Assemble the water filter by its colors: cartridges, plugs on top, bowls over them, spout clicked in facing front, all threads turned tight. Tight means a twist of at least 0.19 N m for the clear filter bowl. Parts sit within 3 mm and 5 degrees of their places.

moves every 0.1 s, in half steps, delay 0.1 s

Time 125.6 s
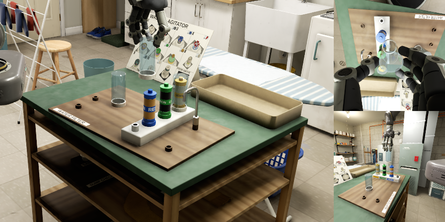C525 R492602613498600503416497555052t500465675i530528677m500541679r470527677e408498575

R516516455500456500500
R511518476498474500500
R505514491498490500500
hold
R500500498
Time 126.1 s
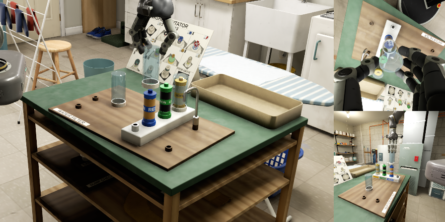C525 R494606607497600501406497535052t500465675i530528677m500541679r470527677e411499574

R500498498
hold
R500502500
R500508500
R500518500498498500500
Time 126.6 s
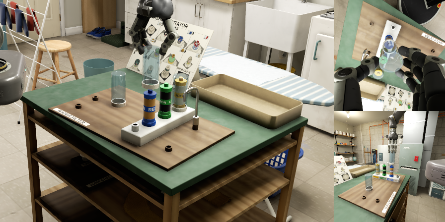C525 R494606606497600501406497535052t500465675i530528677m500541679r470527677e411499574

R500534502
R498550502
R500564500
R500570498
R500570498t500516496i500495498m500478495r500497499
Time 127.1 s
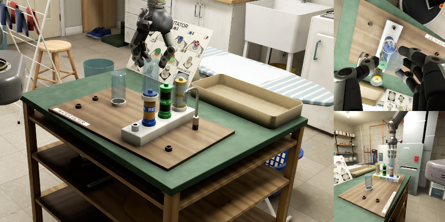C525 R494619607497600500406497534052t500465675i530528677m500541679r470527677e415501576

R500566500e526518517
R500558500
R498550500
R498538500
R500526500
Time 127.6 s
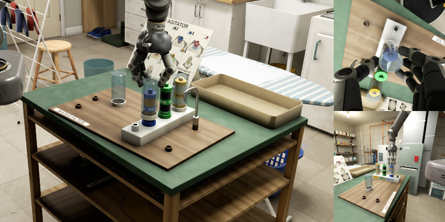C525 R494636607497600500406497534053t500465675i530527676m500541679r470526677e422506579

R500518500
R498512498
R500504498
hold
hold
R500500500500516500500
